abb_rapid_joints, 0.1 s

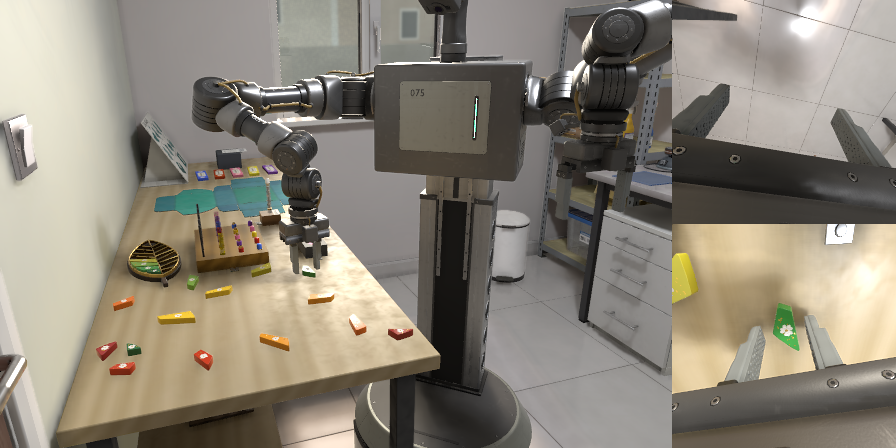R joints 95 39 -121 133 -66 -15 129, 366 -263 22, -1 0 -100, -78 63 0, 44. L joints 140 49 -129 136 -69 22 -149, 384 330 237, 0 0 -100, -66 75 0, 110. Torso joints 707. Base. Camera 1340 286 515, -85 -41 -33, -42 91 -3
T_ROB_R: MoveAbsJ [95.2,38.5,-121.5,132.9,-65.9,-15.4,128.7], vmax, fine, tool0;
T_ROB_R: g_MoveTo 43.8;
T_ROB_L: MoveAbsJ [139.7,48.6,-129.3,135.7,-68.6,22.1,-148.7], vmax, fine, tool0;
T_ROB_L: g_MoveTo 110.0;
Set_torso [707.1];
Set_base [0.0,0.0,0.0];

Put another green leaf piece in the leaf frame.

T_ROB_R: MoveAbsJ [95.2,38.4,-121.5,133.0,-66.0,-15.7,128.9], vmax, fine, tool0;
